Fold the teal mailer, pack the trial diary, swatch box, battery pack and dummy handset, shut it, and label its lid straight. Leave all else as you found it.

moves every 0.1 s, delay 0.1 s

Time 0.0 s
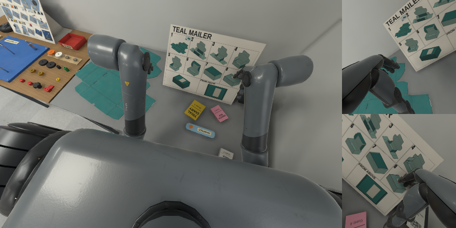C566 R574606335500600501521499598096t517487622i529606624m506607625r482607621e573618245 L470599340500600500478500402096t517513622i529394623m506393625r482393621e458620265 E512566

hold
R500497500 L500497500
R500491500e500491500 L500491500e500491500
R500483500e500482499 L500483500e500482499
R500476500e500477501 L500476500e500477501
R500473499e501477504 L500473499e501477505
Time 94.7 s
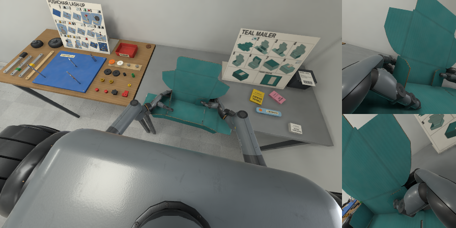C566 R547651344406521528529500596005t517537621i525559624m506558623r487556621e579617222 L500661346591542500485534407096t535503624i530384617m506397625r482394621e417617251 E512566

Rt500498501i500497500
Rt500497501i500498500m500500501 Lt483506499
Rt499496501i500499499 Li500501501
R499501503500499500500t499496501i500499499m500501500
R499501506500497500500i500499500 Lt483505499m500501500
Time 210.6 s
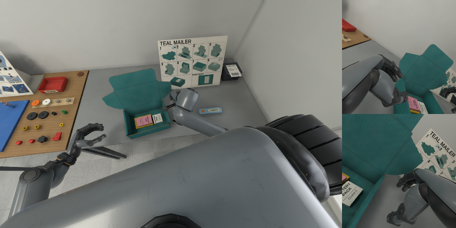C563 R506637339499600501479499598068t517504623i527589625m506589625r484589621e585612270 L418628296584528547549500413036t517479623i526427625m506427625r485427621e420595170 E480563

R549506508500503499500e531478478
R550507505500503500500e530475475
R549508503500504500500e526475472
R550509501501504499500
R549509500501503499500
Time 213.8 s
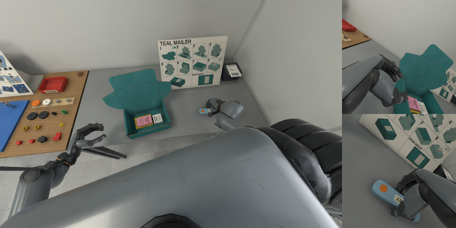C563 R560661342500600501491499600035t517521623i526572624m506573624r485571622e604593240 L418628296584528547549500413036t517479623i526427625m506427625r485427621e420595170 E480563

Rt500512498i499492499m500496500r500497499
hold
Rt500513498
hold
R500497500
R500490500e505494501
R499482500e508491502
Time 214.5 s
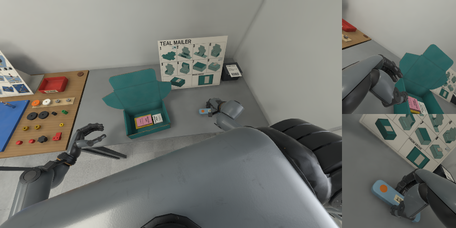C563 R560661342500600501491499600033t517521624i526571625m506572624r485571621e604593240 L418628296584528547549500413036t517479623i526427625m506427625r485427621e420595170 E480563

R497475501
R495471501
R494469501
R495476501
R498488501
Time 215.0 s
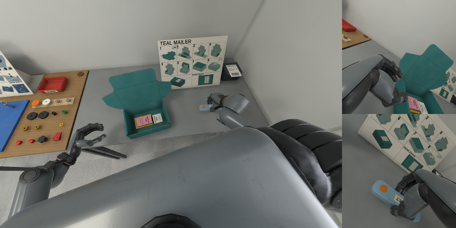C563 R558648342500600501491499600033t517521624i526571625m506572624r485571621e608588241 L418627296584528547549500413036t517479623i526427625m506427625r485427621e420595170 E480563

R500497500
hold
hold
R479495504500499500500
R458490507500497500500
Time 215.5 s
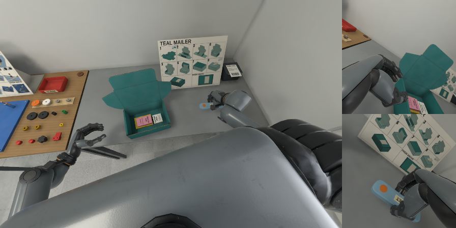C563 R557645342500600501491499600033t517521624i526571625m506572624r485571621e609587241 L418627296583528547549500413036t517479623i526427625m506427625r485427621e420595170 E480563

R449487509500496500500e491521536
R448487508500496500500e488521539
R449489505500496500500
R449491500500496501500
R449493494500497501500
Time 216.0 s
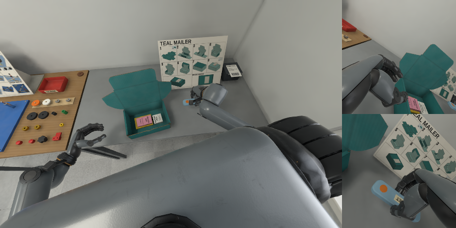C563 R529638346500600501484499599033t517521624i526571625m506572624r485571621e602599259 L418628295583528547549500413036t517479623i526427625m506427625r485427621e420595170 E480563

R450495490500497500500
R450497487500497500500
R450499484500497501500
R450500483500497501500e468517518
R451499483500497501500e466515519
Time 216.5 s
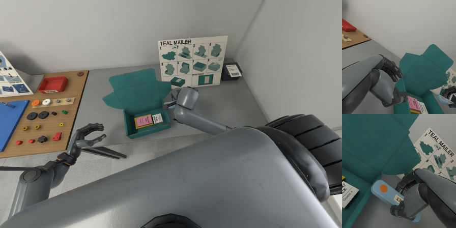C563 R502637339500600502479498598033t517521624i526571625m506572624r485571621e587611272 L418628295583528547549500413036t517479623i526427625m506427625r485427621e420595170 E480563

R451499483499497501500e462514516
R451500482499497500500e460512513
R450500482500497500500e459510512
R450500482500497501500e458508511
R451499482500497501500e458505509
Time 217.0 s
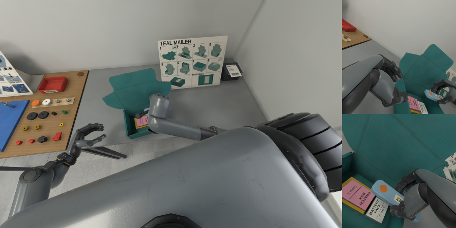C563 R475636330500600501474499597033t517521624i526571625m506572624r485571621e566618281 L418628296584528547549500413036t517479623i526427625m506427625r485427621e420595170 E480563

R454499484500497500500m500496498
R472500490
hold
hold
hold
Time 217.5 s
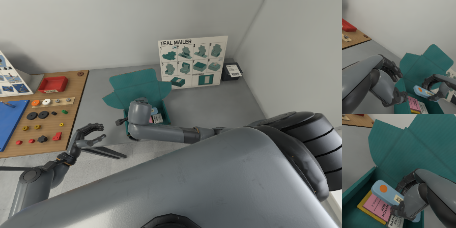C563 R460636325500600501471499596033t517521624i526571625m506571624r485571621e551619284 L418628296584528547549500413036t517479623i526427625m506427625r485427621e420595170 E480563

hold
hold
R499516501
R499533501
R500538501
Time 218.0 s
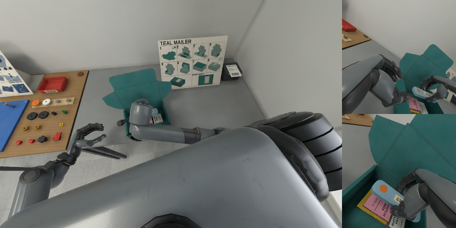C563 R460641325500600501471499596033t517521624i526571625m506571624r485571621e552619283 L418628296584528547549500413036t517479623i526427625m506427625r485427621e420595170 E480563

R500532501
R501525500
R500517500e504499501
R500509500
hold
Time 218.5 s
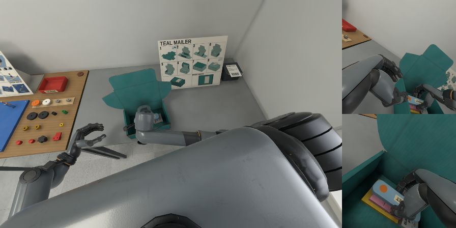C563 R459655325500600501471499596033t517521624i526571625m506571624r485571621e555620281 L418628296583528547549500413036t517479623i526427625m506427625r485427621e420595170 E480563

L500500500
hold
Rt501510498i500495499m500498500r500499500
Rt500503500i500498500m500499500
Rt500499500i500501500m500501500r500501500
Rt500499500i500501500r500501500
Rt500498500i500502500m500502500r500502500
Rt500498500i500502500m500503500r500503500
